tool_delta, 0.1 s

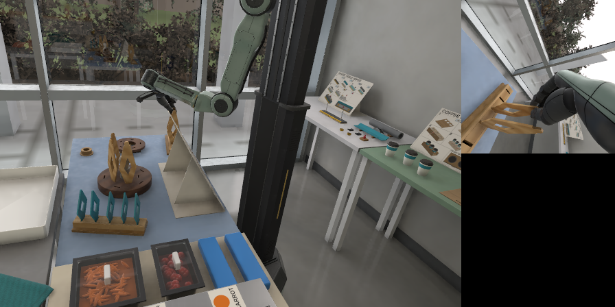R -238 529 1498, 51 83 21, -24 -9 97, 1, tips 19 45 149, 31 64 151, 8 65 150, -13 48 80. Base. Camera 1486, 5 44 90, 99 -11 0

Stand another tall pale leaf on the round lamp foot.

R500500500500500500499t502519492i498492496m499492495r500500497 B500500500
